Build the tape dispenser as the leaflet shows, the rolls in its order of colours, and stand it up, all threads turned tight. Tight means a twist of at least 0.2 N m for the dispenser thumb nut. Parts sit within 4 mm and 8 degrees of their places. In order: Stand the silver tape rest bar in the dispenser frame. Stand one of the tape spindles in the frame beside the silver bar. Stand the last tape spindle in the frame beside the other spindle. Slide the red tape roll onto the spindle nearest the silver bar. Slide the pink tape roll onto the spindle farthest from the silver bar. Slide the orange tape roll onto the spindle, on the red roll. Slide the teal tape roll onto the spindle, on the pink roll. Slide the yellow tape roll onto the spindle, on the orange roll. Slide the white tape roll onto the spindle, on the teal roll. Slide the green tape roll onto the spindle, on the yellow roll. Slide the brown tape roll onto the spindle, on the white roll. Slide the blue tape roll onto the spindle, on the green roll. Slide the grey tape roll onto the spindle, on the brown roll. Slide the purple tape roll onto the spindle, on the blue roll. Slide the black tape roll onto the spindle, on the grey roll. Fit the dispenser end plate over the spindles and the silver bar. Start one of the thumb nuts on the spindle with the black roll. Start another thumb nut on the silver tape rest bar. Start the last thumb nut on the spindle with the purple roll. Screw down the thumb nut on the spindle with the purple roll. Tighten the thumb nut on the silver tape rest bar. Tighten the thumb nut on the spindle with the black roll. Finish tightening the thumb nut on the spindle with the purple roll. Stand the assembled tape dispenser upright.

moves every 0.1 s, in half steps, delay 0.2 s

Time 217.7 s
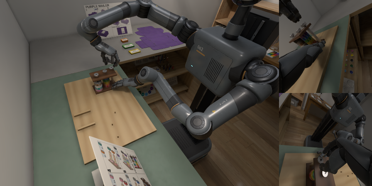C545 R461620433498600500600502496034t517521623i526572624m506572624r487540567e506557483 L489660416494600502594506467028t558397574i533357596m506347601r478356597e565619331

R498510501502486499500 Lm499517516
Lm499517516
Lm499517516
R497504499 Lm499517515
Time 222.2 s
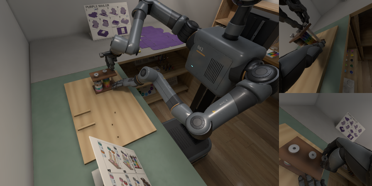C545 R462627433499600500462500592017t517528623i525562624m506562624r486543557e509554489 L489660416494600502594506467028t558397574i533357596m506347601r478356597e565619331

L503522496m499517516
Lm499517516
Rt502510498m500497499 Lm499518516
R498500501500498500500t501505499i500498499m500499499 Lm499518516
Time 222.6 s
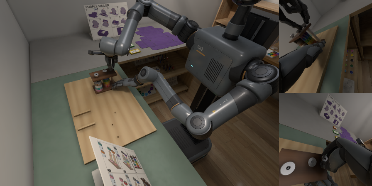C545 R462627433499600501497499600017t516528623i525562624m506562624r486543557e506554482 L489660416494600502594506467028t558397574i533357596m506347601r478356597e565619331

R498498501500496500500t500499500i500501500m500501500 Lm499518516
R498492501499490498500t500499500 Lm499517515
R498486501499482498500t500498500i500502500m500502500 Lm499517515
R497486499498460501500t500498500i500502500m500502500 Lm499517515
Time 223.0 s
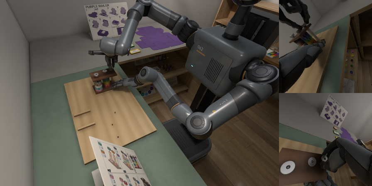C545 R462627433500600501494499600020t517527623i525564624m506563624r486543557e506554482 L489660416494600502594507467028t558397574i533357596m506347602r478356597e565619331

R497492499500434500500t500497500i500505500m500505500r500499502 Lm499517515
R498496501500412500500t500498500m500505500r500499505 Lm499517515
R496500502500396500500i500504500r500499505e547500577 Lm499517515
R498502501500388500500r500499506 Lm499517516
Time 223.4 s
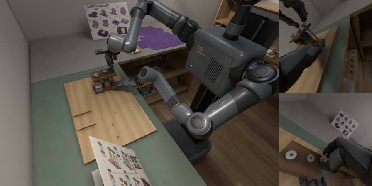C545 R462623432500600500457500590026t517525623i525567624m506567624r487542558e509553488 L489660416494600502594506467028t558397574i533357596m506347601r478356597e565619331

R499502498499386498500r500499505 Lm499517516
R498504501497386499500r500499504 L502520495m499517516
R498502501498384501500 Lm499518516
R498502501498392501500r500500501 Lm499518516
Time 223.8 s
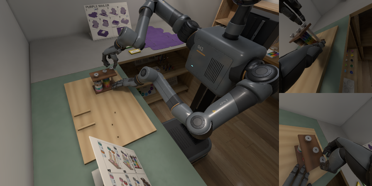C545 R462623432500600501404500527029t516524623i526570624m506569624r487541565e521555505 L489660416494600502594506467028t558397574i533357596m506347601r478356597e565619331

R496502500497404499500r500500501 Lm499518516
R496502500497412499500 Lm499517515
R496502500497418499500 Lm499517515
R496502500499422498500 Lm499517515
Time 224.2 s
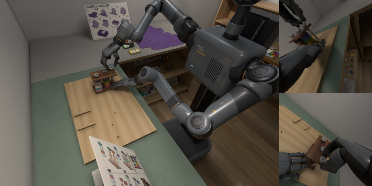C545 R462623432500600501413501451029t516524623i526570624m506569624r487540566e534557516 L489660416494600502594506467028t558397574i533357596m506347602r478356597e565619331

R496502502499424498500 Lm499517515
R496502500499422498500 Lm499517515
R497500499499422498500 Lm499517515
R497500499499418498500e454488460 Lm499517515
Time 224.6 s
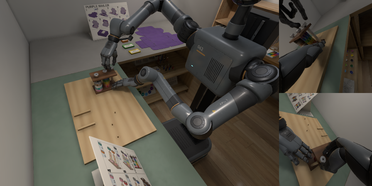C545 R462624433499600501455501410029t516524623i526570624m506569624r487540567e534557516 L489660416494600502594506467028t558397574i533357596m506347602r478356597e565619331

R497500499499404498500 Lm499517515
R496500497499394498500 Lm499517515
R496502497501388497500 Lm499517515
R497502499501384497500e431506416 Lm499517515
